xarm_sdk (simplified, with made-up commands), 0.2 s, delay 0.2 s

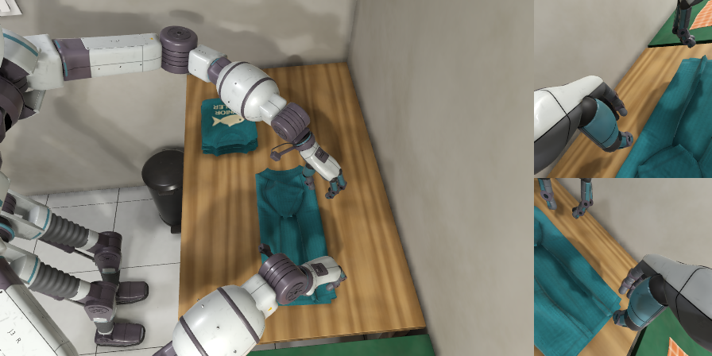R 821 -280 98, -1 0 -100, 94 35 -1, 37, tips 21 29 153, 30 87 155, 6 87 155. L 877 19 110, 0 -1 -100, -85 52 0, 37, tips 21 -29 154, 30 -87 155, 6 -87 155. Base. Camera 684 -688 1181, 2 58 -81, 100 -9 -3
right.set_servo_cartesian([820.7, -280.4, 98.4, -179.6, 0.1, 110.8])
right.set_gripper_position(267)
right.move_thumb(21.4, 29.0, 153.1)
right.move_index(29.8, 86.5, 154.7)
right.move_middle(6.0, 86.9, 154.7)
left.set_servo_cartesian([877.2, 19.2, 109.6, -179.8, -0.2, -121.4])
left.set_gripper_position(268)
left.move_thumb(21.3, -29.0, 153.6)
left.move_index(29.7, -86.6, 154.6)
left.move_middle(5.7, -87.1, 154.7)
base.move(0.0, 0.0, 0.0)

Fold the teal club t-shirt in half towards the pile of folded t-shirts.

right.set_servo_cartesian([800.4, -281.5, 99.6, -179.3, -0.2, 121.2])
right.set_gripper_position(269)
right.move_thumb(21.6, 28.8, 153.1)
right.move_index(29.7, 86.6, 154.6)
right.move_middle(6.0, 86.5, 154.7)
left.set_servo_cartesian([873.7, -24.2, 112.6, -179.8, -0.2, -131.1])
left.set_gripper_position(266)
left.move_thumb(21.5, -28.9, 153.6)
left.move_index(29.6, -86.7, 154.5)
left.move_middle(5.7, -87.2, 154.7)
base.move(-0.1, 0.0, 0.0)
